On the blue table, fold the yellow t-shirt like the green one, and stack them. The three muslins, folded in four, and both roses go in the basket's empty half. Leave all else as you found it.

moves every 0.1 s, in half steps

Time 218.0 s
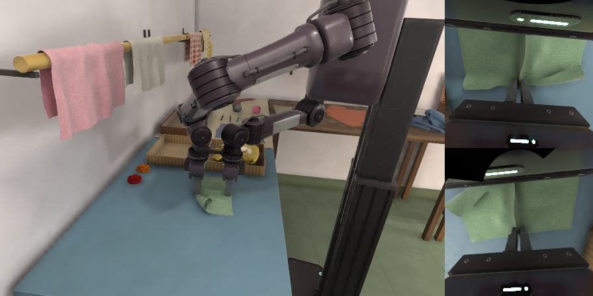C524 R511637459497600500505500600005e587574511 L485637460500600500495500400007e497530398

hold
R503504503e480496503 L500502502
Re474494502
Re474494502
Re473494500
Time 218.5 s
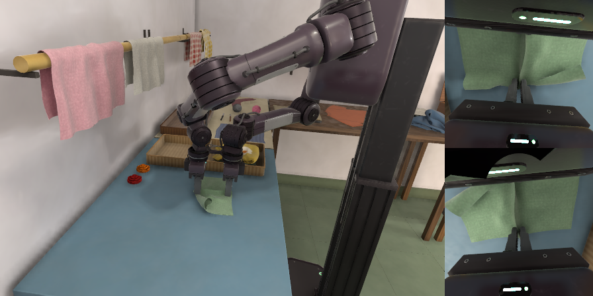C524 R511637459497600500505500600005e582573513 L485637461500600500495500400007e497530398

Re471492501
Re468490504
Re462488505
Re459486508
Re455484511
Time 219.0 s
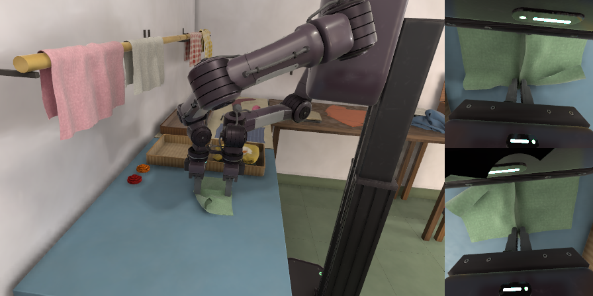C524 R511637459496600500505500600005e573571515 L485637461500600500495500400007e497530398

Re452480514
Re449476519
Re446472521
Re446468521
R503502503e447466521
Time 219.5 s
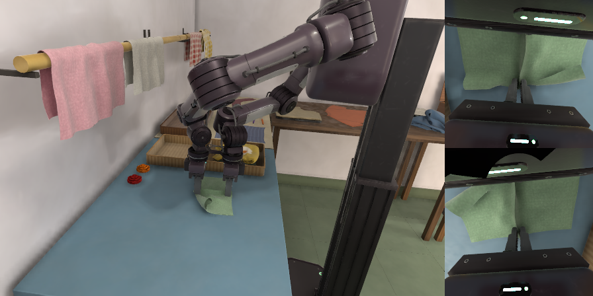C524 R511637459497600500505500600005e560564520 L485637461500600500495500400007e497530398

R503496503e463476515 L502494501
R503486503500500500500e485490506 L502484501
R504470501499500502500e492494502 L502470500
R503456497499500504500e455462519 L502458500500500500495
R502454500501500504500e427434528 L502454501
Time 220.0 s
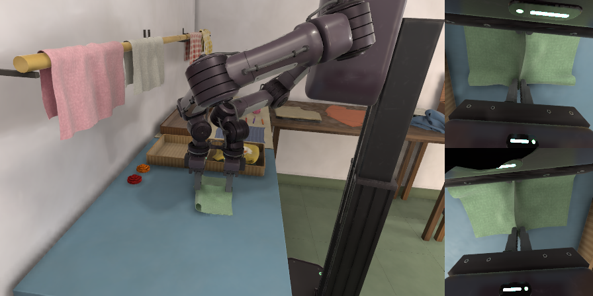C524 R511631459495600500505501600005e552559523 L485631461500600500495500400006e497527396

R501456504501500504500e432430525 L500456502500498498500
R503456503501500504500e445436519 L500456502
R505454503e454440513 L502454501
R506456507500498502500e463444515 L503454503
R505456513499494504500e470450522 L504456507500496500500
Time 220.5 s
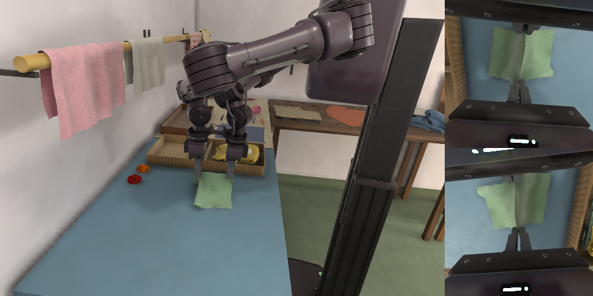C524 R511619460491600500505500600005e537541529 L485619461501600500495500400002e495522394

R504458517499492504500e477454524 L505458511498494500500e492476508
R505458519501494504500e480456521 L503460514499492502500e489466513
R504458517501494504500e482456521 L503460514500492502500e489460513
R504460517501492504500e485454522 L503458512500494502500e489460513
R503460520499492504500e485452524 L503458512500492500500e494460516
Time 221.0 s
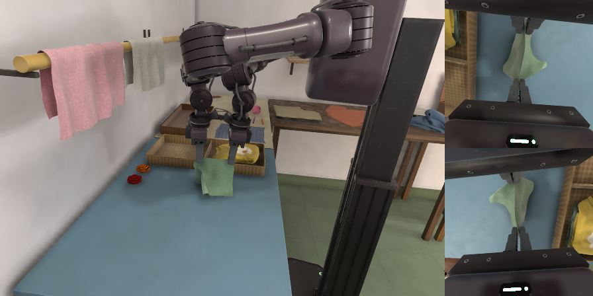C524 R512608464486599500498500600005e532529535 L486607464500600500502500400002e493512396

R503462522499492504500e488450528 L505462513500490500500e492462518
R505466528501488504500e493450531 L505468519500490500500e491464521
R504470534500486502500e498450535 L505472521498488500500e492466527
R503472536500486500500e501448539 L503472522498486500500e492474525
R503472536500486500500e503448538 L504472524500486500500e495476524
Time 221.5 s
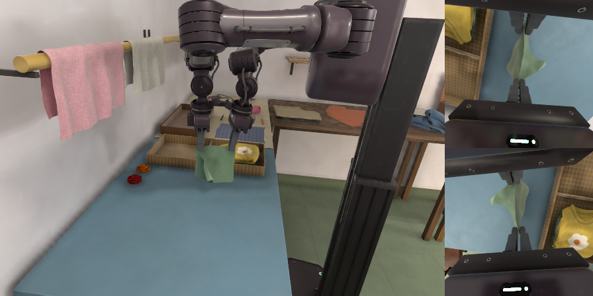C524 R512599472484599498487500599005e530515544 L486599469500600500513500401002e491503401

R502472534500486502500e507450535 L504474524500484502500e499470523
R501476537500484502500e511450536 L504476524500484502500e498466527
R497482538500482502500e515458537 L502482524502484500500e499476523
R493488541502482501500 L500488525504480499500e500486518
R490492544504480501500 L498492525504480499500
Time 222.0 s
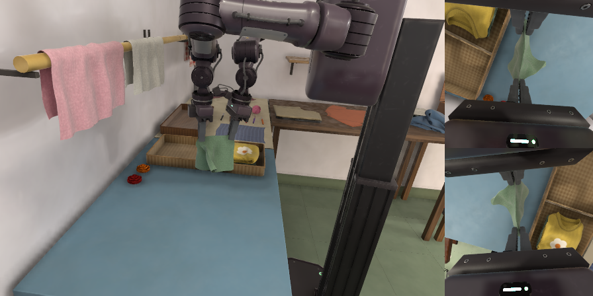C524 R511593483483598496471499596005e533503554 L486593475500600502529502404002e490496406

R490492544504480501500 L498492525504480499500
R490492542502480501500 L498492525506478501500
R490494542502480501500e523480534 L498494525506480501500
R490492542505480503500e522484530 L497494523504480501500
R490492542505478503500e521488528 L497492523504480501500
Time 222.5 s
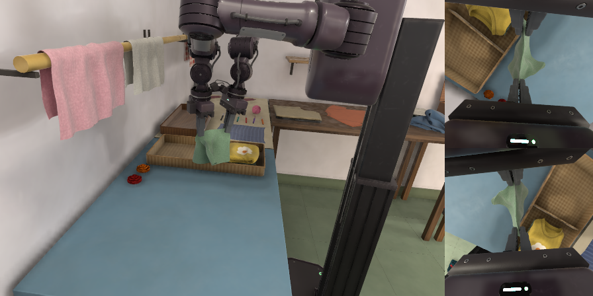C524 R507591495482598496453495588005e539499564 L485592482500600506547506412002e490496409

R491494541504478501500 L500492525504480499500
R490492542502480501500 L497492523504480499500
R494494526502488501500 L499494515504486501500
R500498510 L501498506
hold
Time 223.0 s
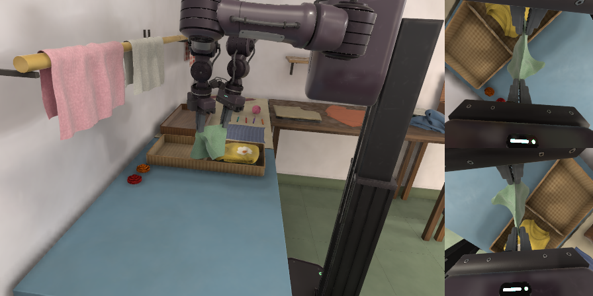C524 R505590503481598496441492580005e544497569 L484590488499600509559508420002e490497411

L501500498500500500500
L501498498
hold
L501498498
L503496495
